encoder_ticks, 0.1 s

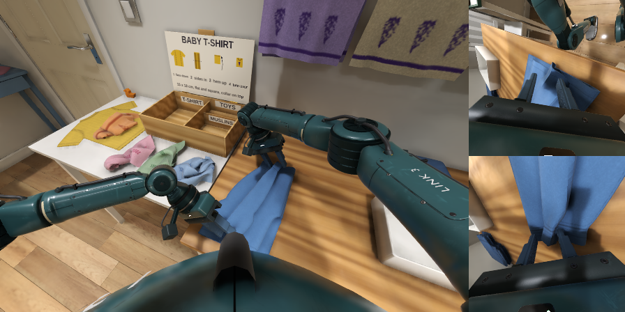R joints 79 2 -101 41 77 -105 63, 540 -151 820, -22 -50 -83, 32 77 -55, 40. L joints 51 45 -78 116 94 -57 34, 303 25 821, -27 -65 -71, 28 65 -71, 40. Torso joints 362. Base. Head 0 45. Camera 111 0 1293, 71 0 -71, 0 -100 0
2948,2068,897,2519,2924,858,2769,40,2626,2558,1165,3365,3120,1398,2437,40,362,0,0,2048,2049,2560

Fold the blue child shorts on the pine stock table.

2970,2138,902,2630,2962,911,2813,57,2682,2525,1135,3396,3030,1346,2562,57,361,0,0,2048,2049,2560
